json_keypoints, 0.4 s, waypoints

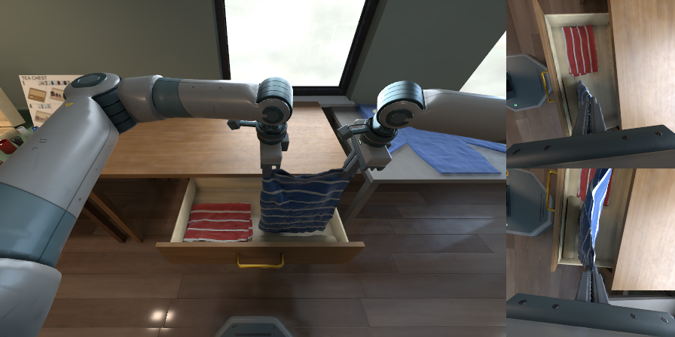R 540 -285 1001, 21 1 -98, 98 0 21, 3. L 541 -42 1009, 21 0 -98, 98 0 21, 3. Base. Head 0 45. Camera 137 -2 1432, 70 0 -71, 0 -100 0
{"right": {"points": [515.4, -285.8, 1118.6, 529.4, -285.2, 998.9, 551.6, -285.1, 1003.7]}, "left": {"points": [515.4, -41.6, 1125.9, 551.9, -41.7, 1011.0, 529.3, -41.8, 1006.2]}, "base": [0.0, 0.0, 0.000], "head": [0.001, 0.787]}

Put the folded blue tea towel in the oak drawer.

{"right": {"points": [501.0, -285.7, 1102.7, 516.2, -285.1, 983.2, 535.9, -285.1, 987.4]}, "left": {"points": [501.9, -41.8, 1110.1, 536.8, -41.8, 994.8, 517.1, -41.9, 990.6]}, "head": [0.001, 0.784]}
